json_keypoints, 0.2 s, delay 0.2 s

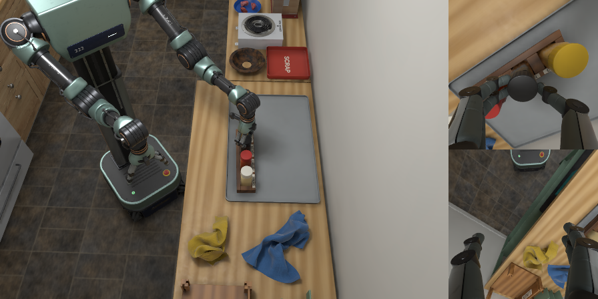R 610 -99 1136, 0 0 -100, 0 100 0, 126, tips 0 -75 146, 12 74 147, -12 74 147. L 630 345 981, 0 0 -100, -31 95 0, 40, tips 0 29 145, 12 -28 146, -12 -29 146. Base. Camera 1337 -267 2309, -45 32 -83, 59 81 -1
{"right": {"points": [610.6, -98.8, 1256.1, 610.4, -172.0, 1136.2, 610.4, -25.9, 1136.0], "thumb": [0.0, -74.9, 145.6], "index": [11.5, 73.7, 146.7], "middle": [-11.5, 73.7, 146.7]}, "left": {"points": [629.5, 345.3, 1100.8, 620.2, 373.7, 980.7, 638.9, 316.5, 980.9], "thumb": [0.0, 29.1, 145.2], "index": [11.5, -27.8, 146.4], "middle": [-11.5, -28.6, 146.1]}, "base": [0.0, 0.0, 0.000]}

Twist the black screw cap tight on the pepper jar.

{"right": {"points": [611.2, -98.6, 1256.0, 610.9, -171.9, 1136.1, 610.9, -25.8, 1135.8], "index": [11.5, 73.6, 146.8], "middle": [-11.5, 73.6, 146.8]}, "left": {"points": [630.2, 345.8, 1097.9, 643.1, 363.8, 977.8, 616.7, 327.2, 978.0], "thumb": [0.0, 11.5, 140.2], "index": [11.5, -13.4, 142.7], "middle": [-11.5, -15.0, 142.7]}, "base": [-0.1, 0.0, 0.000]}
